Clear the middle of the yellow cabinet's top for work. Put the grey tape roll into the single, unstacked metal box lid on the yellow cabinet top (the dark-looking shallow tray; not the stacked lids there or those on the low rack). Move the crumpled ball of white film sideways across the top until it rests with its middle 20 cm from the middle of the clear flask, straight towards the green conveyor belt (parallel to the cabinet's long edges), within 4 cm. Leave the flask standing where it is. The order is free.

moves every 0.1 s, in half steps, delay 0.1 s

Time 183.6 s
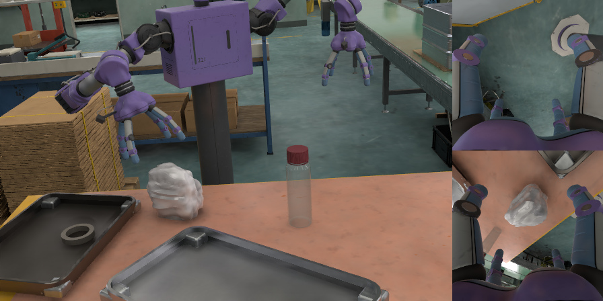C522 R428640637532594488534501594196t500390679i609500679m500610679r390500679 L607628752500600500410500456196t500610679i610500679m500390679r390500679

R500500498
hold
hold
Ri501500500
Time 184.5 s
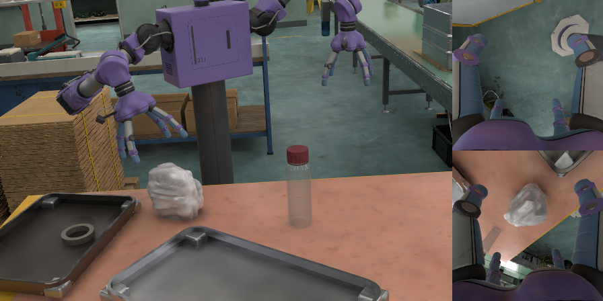C522 R428640637532594489533500594196t500390679i625500672m500610679r376500672 L607628752500600500410500456196t500610679i610500679m500390679r390500679

Rr489500492
Rr494500496
Rr496500497
R500502500t500506500m500494500r498500498
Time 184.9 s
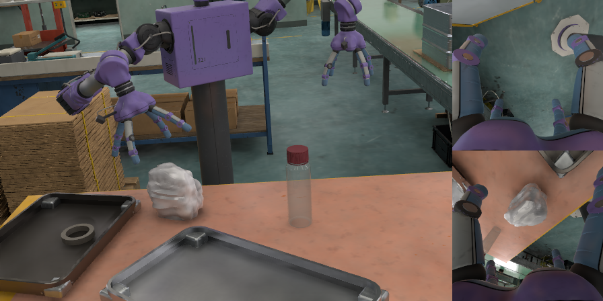C522 R428640637532594489533500594196t500390679i645500659m500610679r358500660 L607628752500600500410500456196t500610679i610500679m500390679r390500679

R506512499500504500500t500512500m500488500
R510524498500508500500t500511500m500489500
R516540499500512500500t500509499m500490499
R522554498500516500500t500506499m500489499
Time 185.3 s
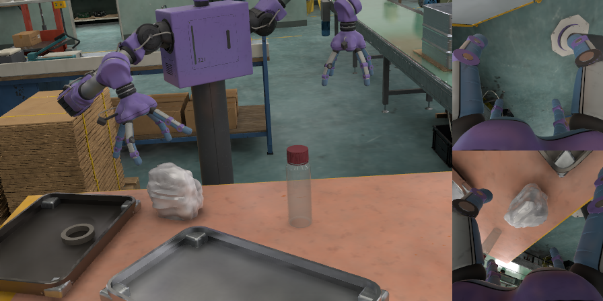C522 R429643637532594488536500593179t500401679i646500658m500599679r359500662 L607628752500600500410500456196t500610679i610500679m500390679r390500679

R526568495500518500500t500505500m500489500
R527574493498518500500t500506500m500495500
R525570493498512500500t500507500m500496500
R521560492t500498500m500496500
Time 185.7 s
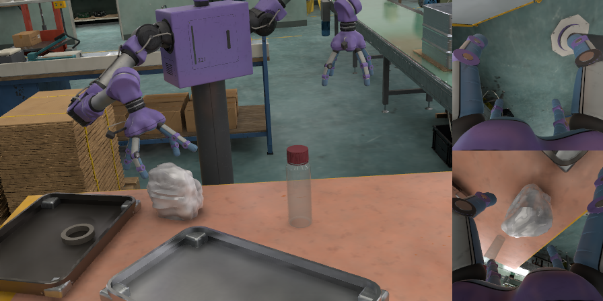C522 R434656636531594484547500588160t500408679i646500658m500587679r359500662 L607628752500600500410500456196t500610679i610500679m500390679r390500679

R515548491t500500501i495500505m500490501r498500498
R511538494t500503500i501500500m500499500r495500495
R509526496m500502500
R506518497
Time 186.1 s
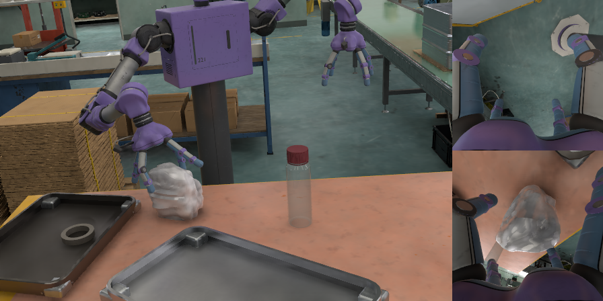C522 R438667634530594483549500587150t500411679i644500660m500581679r360500663 L607628752500600500410500456196t500610679i610500679m500390679r390500679

R504508497t500501500
hold
R500500500
hold
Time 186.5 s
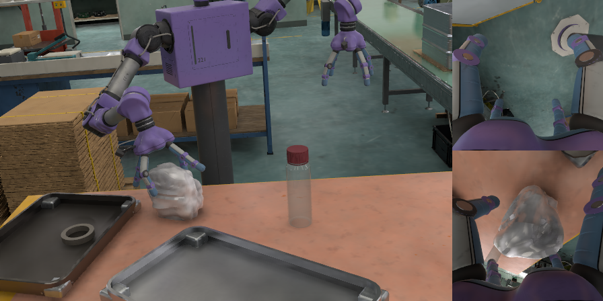C522 R438670634530594483549500587151t500414679i646500658m500585679r360500663 L607628752500600500410500456196t500610679i610500679m500390679r390500679

Rt500506500m500494500
Rt500512500m500488500
Rt500511500m500488500
Rt500507500m500488500
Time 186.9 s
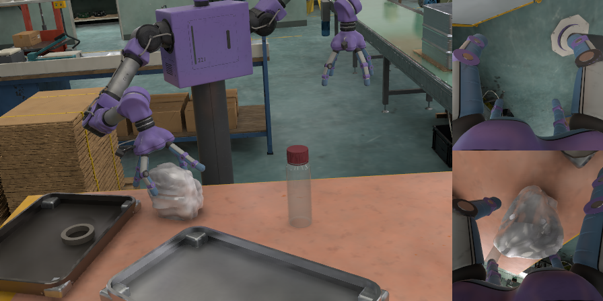C522 R438670634530594483549500587140t500420679i646500658m500580679r360500663 L607628752500600500410500456196t500610679i610500679m500390679r390500679

Rt500504500m500488500
Rt500504500m500488500
Rt500509500m500488500
Rt500511500m500488500
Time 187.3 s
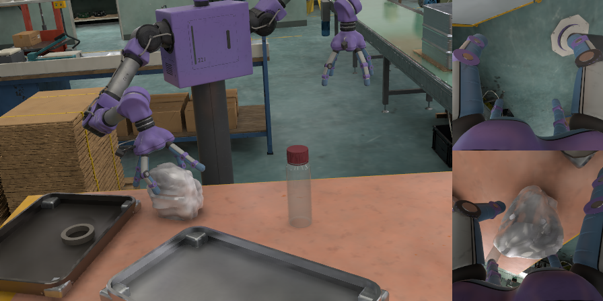C522 R438670634530594483549500587117t500428679i646500658m500565679r360500663 L607628752500600500410500456196t500610679i610500679m500390679r390500679

Rt500512500m500488500
Rm500492500
Rt500510498i499500501m500485496r496500496
Rt500520494i495500504m500470489r499500499
Rt500529490i491500507m500458482r503500503
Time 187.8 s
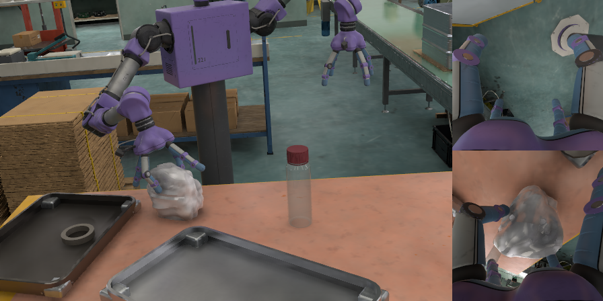C522 R438670634530594483549500587100t500437680i646500658m500557680r360500663 L607628752500600500410500456196t500610679i610500679m500390679r390500679

Rt500529491i492500507m500459483r505500504
Rt500531491i492500506m500458483r506500504
Rt500530491i492500506r506500504
Ri492500505r505500503
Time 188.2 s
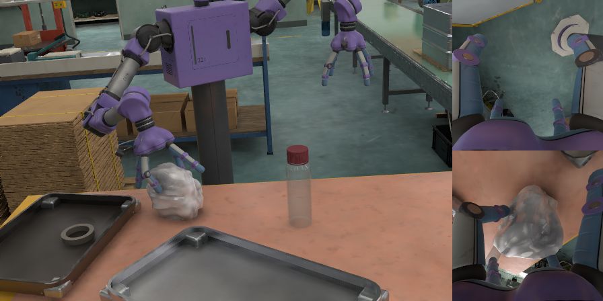C522 R438670634530594483549500587098t500438679i637500665m500555679r364500666 L607628752500600500410500456196t500610679i610500679m500390679r390500679

Ri492500505r506500504
Ri493500504r507500504
R500498500i493500504
R502490500
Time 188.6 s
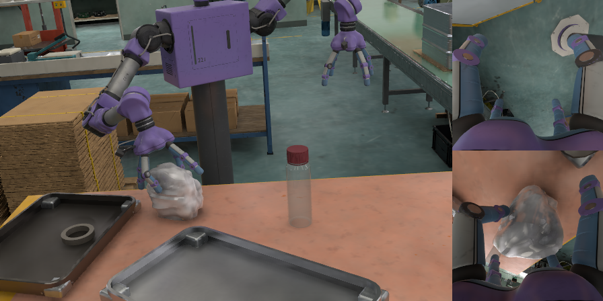C522 R438670634530594483549500587098t500438679i626500672m500555679r373500672 L607628752500600500410500456196t500610679i610500679m500390679r390500679

R504482499i495500502r504500502
R520476500500494502500
R541474503500490502500i496500501r504500502
R568480504500486500500i496500502r503500501
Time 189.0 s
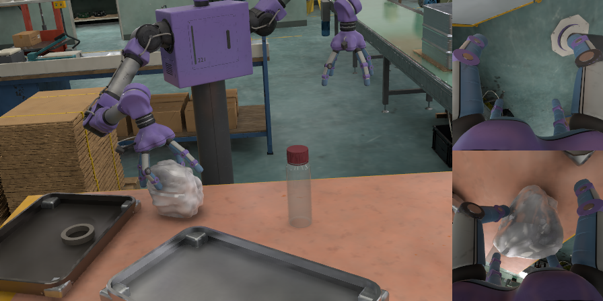C522 R440667634530594483547500588098t500438679i620500675m500555679r379500675 L607628752500600500410500456196t500610679i610500679m500390679r390500679

R585490507500482500500
R597496507500480500500r503500501
R603498505500480500500
R603500507500482500500
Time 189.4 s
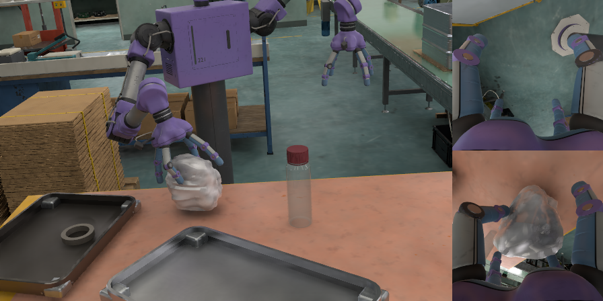C522 R457664635532594487536500593098t500438679i616500677m500555679r382500676 L607628752500600500410500456196t500610679i610500679m500390679r390500679

R601500508500482500500
R601500508500482500500
R601500510500482500500
R601500510500482500500
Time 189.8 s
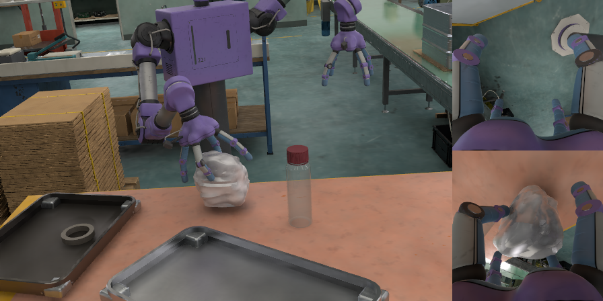C522 R479664637534594492523500597098t500438679i616500677m500555679r383500677 L607628752500600500410500456196t500610679i610500679m500390679r390500679

R601500510498484500500
R602500512498484500500
R600500512500484500500
R594500511500484500500
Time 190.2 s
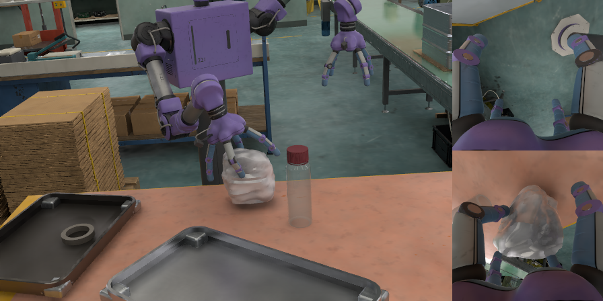C522 R501664640534594497510500600098t500438679i616500677m500555679r383500677 L607628752500600500410500456196t500610679i610500679m500390679r390500679

R587502510498486500500
R577508510498488498500
R563516509500490498500
R540522507500494498500
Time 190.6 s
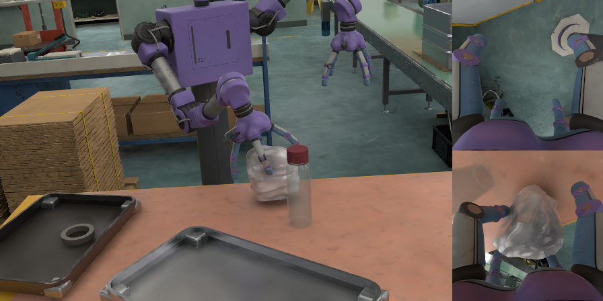C522 R520665642533594501498500600098t500438679i616500677m500555679r383500677 L607628752500600500410500456196t500610679i610500679m500390679r390500679

R521524504498496498500
R508520501
R502514500t500523494m501468489r501500500
Rt500508499m500488498
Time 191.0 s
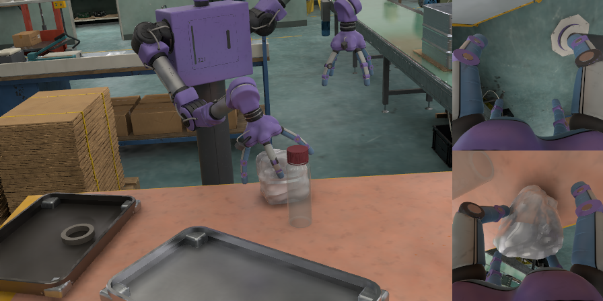C522 R526669643534594502494500600098t500438679i616500677m500555679r383500677 L607628752500600500410500456196t500610679i610500679m500390679r390500679

Rt500499500m500501500r499500500
Rt500497500m500503500r499500500
Rt500495500m500504500
Rt500483500i515500492m500520500r486500492
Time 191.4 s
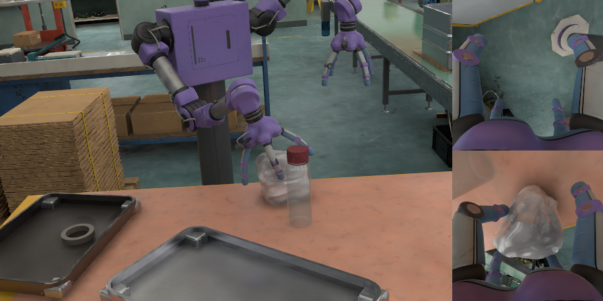C522 R526670643534594501494501600102t500436679i616500677m500558679r383500677 L607628752500600500410500456196t500610679i610500679m500390679r390500679

Rt500472499i519500489m500531499r483500490
Rt500481500i519500489m500525500r483500490
Rt500493500i516500489m500513499r485500490
Ri512500491r488500491
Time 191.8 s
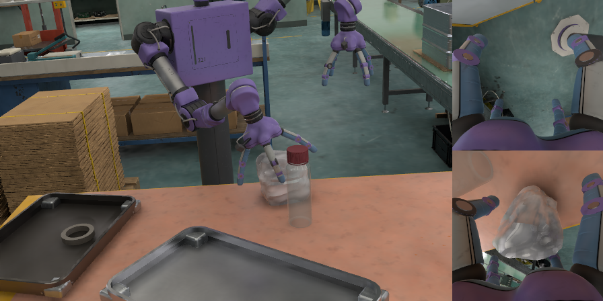C522 R526670643534594501495500600147t500414679i630500669m500580679r370500669 L607628752500600500410500456196t500610679i610500679m500390679r390500679

Rt500502500r492500493
Ri504500496r495500496
Ri503500497
Ri503500497
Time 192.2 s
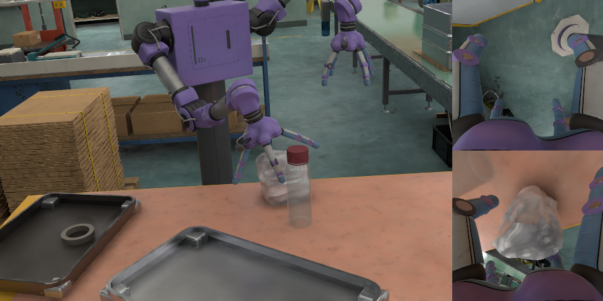C522 R526670643534594501495500600155t500413679i643500660m500587679r356500660 L607628752500600500410500456196t500610679i610500679m500390679r390500679

Ri505500496
hold
Ri503500497
hold
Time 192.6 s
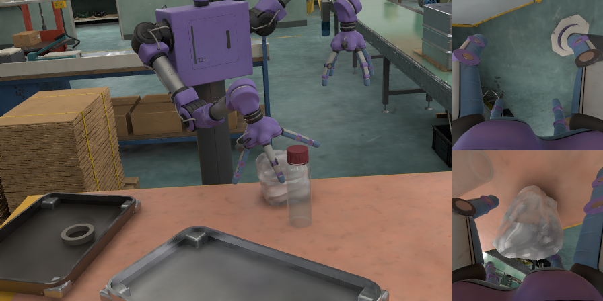C522 R526670643534594501495501600155t500413679i646500658m500587679r354500658 L607628752500600500410500456196t500610679i610500679m500390679r390500679

L498502498
L491506494497496505500
L480510489494492509500
R500500500 L470516483491488516500
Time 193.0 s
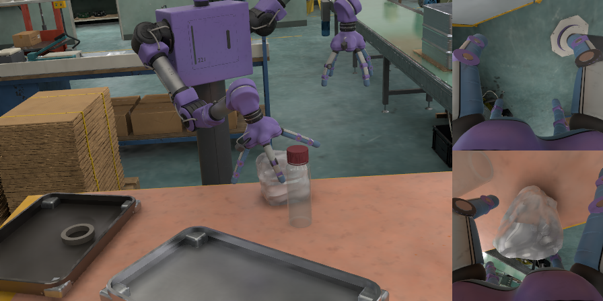C522 R526670643534594501495501600155t500413679i646500657m500587679r354500658 L606628751499600499410499455196t500610679i610500679m500390679r390500679

L459520477488484521500
L450520471484480525500
L443518466481476532500
L436516459480470536500
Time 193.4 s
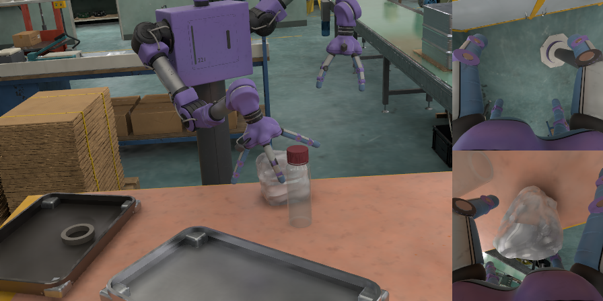C522 R526670643534594501495500600155t500413679i646500657m500587679r354500658 L597632746486598490417482446196t500610679i610500679m500390679r390500679

L430512454481466542500
L427504448480462546500
L431496444481456550500
L435488443484452556500
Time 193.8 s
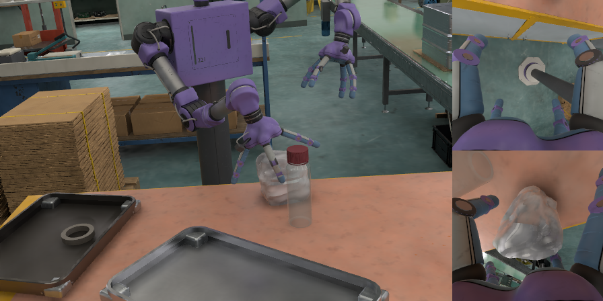C522 R526670643534594501495500600155t500413679i646500657m500587679r354500658 L582634736463588471442454433196t500610679i610500679m500390679r390500679

L442482441485450560500
L453476442487448561500
L465470441492446565500
L475468444496444566500
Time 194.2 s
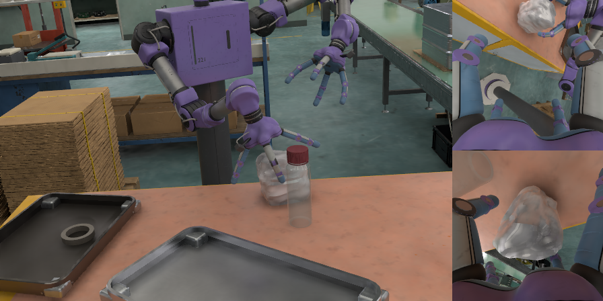C522 R526670643534594501495501600155t500413679i646500657m500587679r354500658 L570630723446565446493433426196t500610679i610500679m500390679r390500679

L489470449498444567500
L502474457500446567500
L511480461504450566500
L516486467506452564500
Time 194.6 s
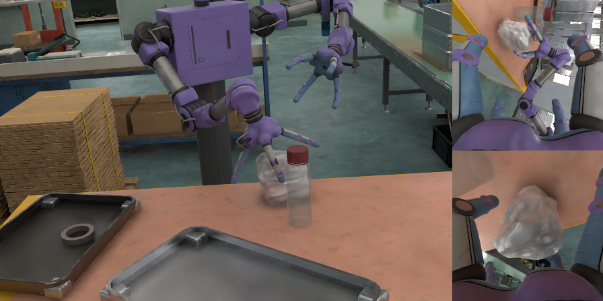C522 R526670643534594501495501600155t500413679i646500657m500587679r354500658 L567623713446541426546441434196t500610679i610500679m500390679r390500679

L524492475507454560500
L527500481509458557500
L526506485508464553500
L525510491509468547500
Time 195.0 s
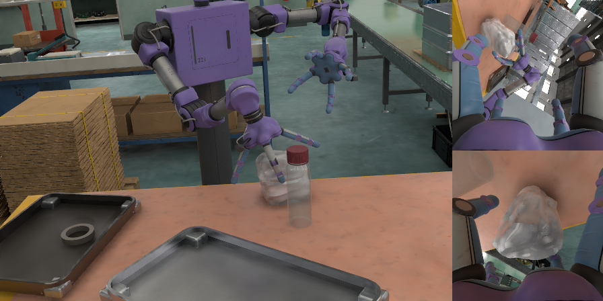C522 R526670643534594501495500600155t500413679i646500657m500587679r354500658 L572620706462522410588480457196t500610679i610500679m500390679r390500679

L521512494507472539500
L518512497508476533500
L514512499507482527500
L510510500506488521500
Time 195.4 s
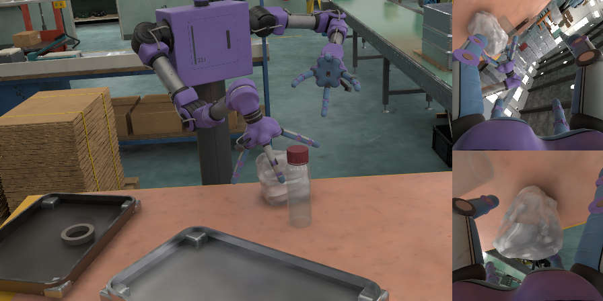C522 R526670643534594501495500600155t500413679i646500657m500587679r354500658 L577623704475518405597511477196t500610679i610500679m500390679r390500679

L506508501503492514500
hold
hold
hold
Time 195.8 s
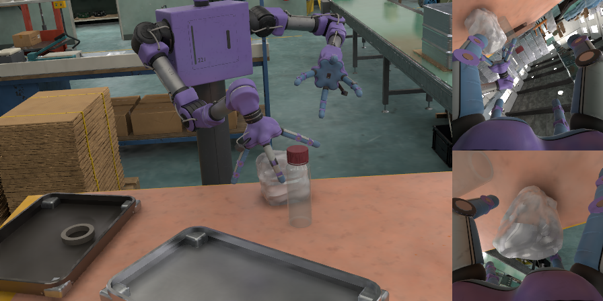C522 R526670643534594501495500600155t500413679i646500657m500587679r354500658 L579624704479518404596523484196t500610679i610500679m500390679r390500679

R496488499t500488500m500512500 L502500500503496504500
R492474499t500480501m500521501 L502502500504492509500
R484456499m500520500 L502504500505488515500
R476444500500500498500t500491500 L502504502506484521500
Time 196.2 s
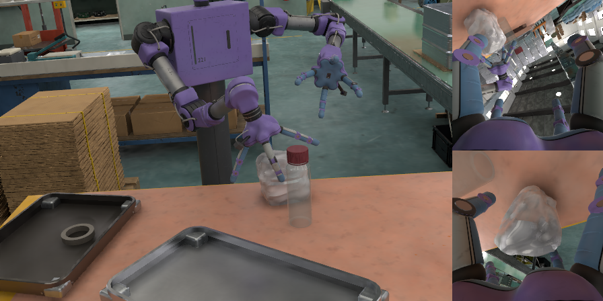C522 R525667643534594501495501600178t500401679i646500657m500599679r354500658 L579625704481518403596526487196t500610679i610500679m500390679r390500679

R460432505492500491500t500494499 L504506499507482527500
R442428515485500483500 L506506499509480529500
R427432526480500479500t500499500 L506508499512480530500
R420438531478498478500t500501500 L504508497514482530500
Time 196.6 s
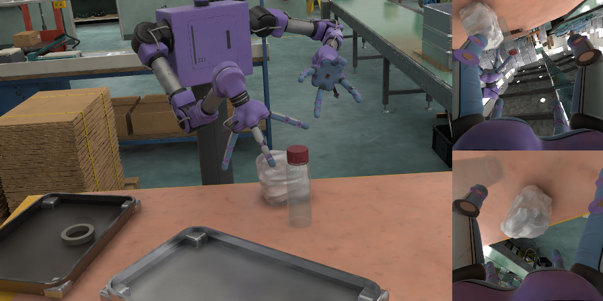C522 R517653644540591495496508600196t500389679i646500657m500610679r354500658 L581626704490521403590544500196t500610679i610500679m500390679r390500679

R421442537480498479500 L503508495514482532500
R424444540483498483500 L503508493514482532500
R435450536483498487500 L502510491514484532500
R449458532488500490500 L504510489514488532500
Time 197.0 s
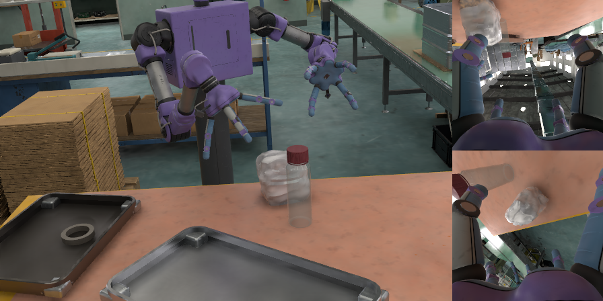C522 R502641650552583482498523597196t500390679i646500657m500610679r354500658 L582628704497528404578561515196t500610679i610500679m500390679r390500679

R466470525493500493500 L503512483516490534500
R477480517495498497500 L500514480518490533500
R489492508 L499514474518492533500
L497514470518494533500
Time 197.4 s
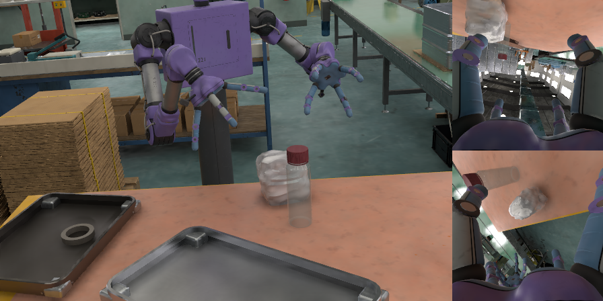C522 R493633656557578474500532595196t500390679i646500657m500610679r354500658 L582630701497538407559575529196t500610679i610500679m500390679r390500679

R500500500 L498516466520494533500
L495516462522494533500
L493516461522496533500
L492516459522498531500
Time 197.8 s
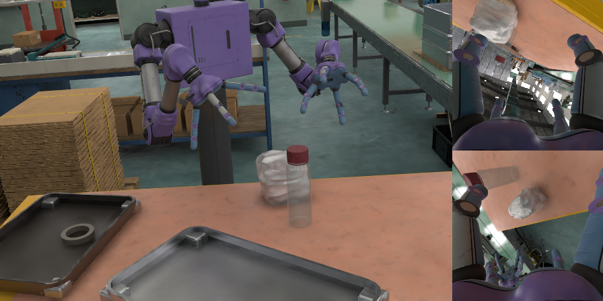C522 R491632657558578474499532595196t500390679i646500657m500610679r354500658 L581634693489550414535583544196t500610679i610500679m500390679r390500679

L492516455524498530500
L489516453524498530500
L487514452526498530500
L487514452525496528500
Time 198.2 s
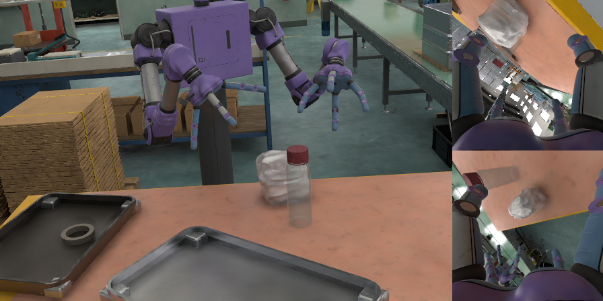C522 R492632657558578474499532595196t500390679i646500657m500610679r354500658 L578638684477559423514581558196t500610679i610500679m500390679r390500679

L485514450527496527500
L483514450527498527500
L481510451527498526500
L479510451529498525500
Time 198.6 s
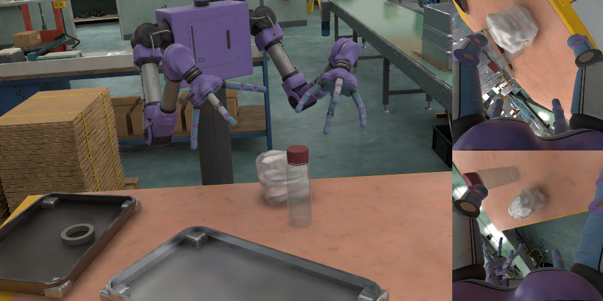C522 R492632657558578474499532595196t500390679i646500657m500610679r354500658 L575642674464567435497569572196t500610679i610500679m500390679r390500679

L479510451529498525500
L479510453529498523500
L478508455531498523500
L474506456531498523500
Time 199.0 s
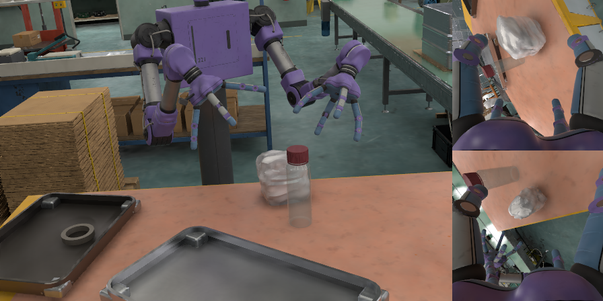C522 R492632657558578474499532595196t500390679i646500657m500610679r354500658 L570644664451571449484550585196t500610679i610500679m500390679r390500679

L474506460530498521500
L475504462530496521500
L475502466530496521500
L476502470530498517500
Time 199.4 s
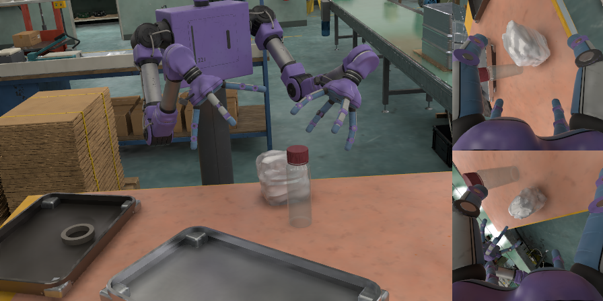C522 R492632657558578474499532595196t500390679i646500657m500610679r354500658 L564645656440572465477526594196t500610679i610500679m500390679r390500679

L478502478525498514500
L481500483519498513500
L488500490514498508500
L493498493509498504500
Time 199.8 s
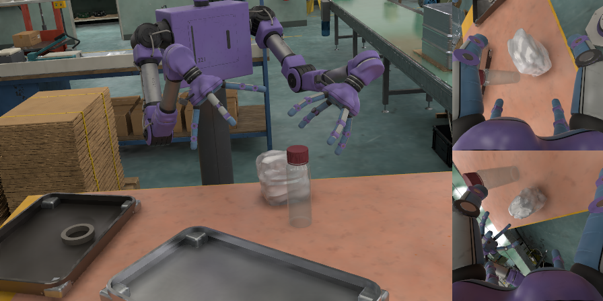C522 R492632657558578475499532595196t500390679i646500657m500610679r354500658 L559646652432570477474506596196t500610679i610500679m500390679r390500679

hold
L498500498
hold
hold
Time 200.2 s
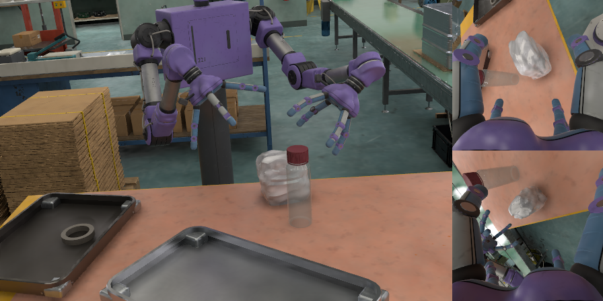C522 R492632657558578475499532595196t500390679i646500657m500610679r354500658 L557645650430569480473500596196t500610679i610500679m500390679r390500679

hold
Li506500498r494500498
Li516500493r484500493
Li526500486r474500486
Li528500483r472500483
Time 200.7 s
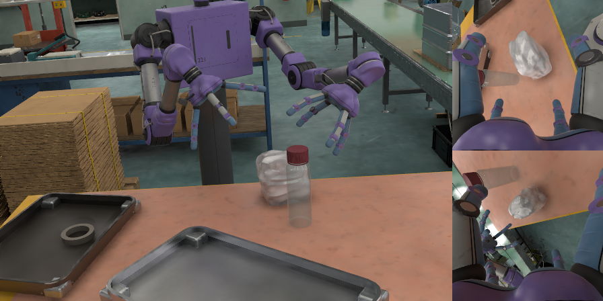C522 R492632657558578475499532595196t500390679i646500657m500610679r354500658 L557645650430569480473500596196t500610679i616500677m500390679r384500677

hold
Li511500491r489500491
hold
Li503500497r497500497
